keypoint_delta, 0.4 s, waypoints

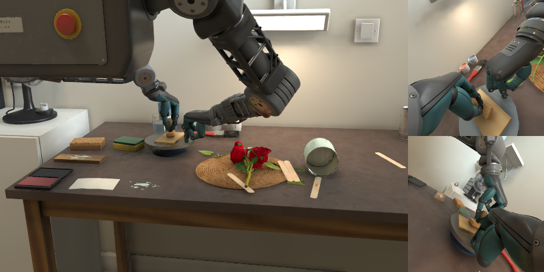R -66 448 1431, -36 89 27, -72 -45 52, 0, tips 21 43 81, 18 45 123, 6 43 75, -10 40 66. L -123 410 1464, 1 100 0, -58 0 -81, 0, tips 15 -36 124, 24 -51 125, 6 -51 126, -10 -43 56. Base. Camera 502, -1 29 96, 100 2 0

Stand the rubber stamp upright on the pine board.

R499502501t500501499i498504501m500500500r500500500 L500500500496501494504501505t500505500i500496500m500496500r500501500 B500500500
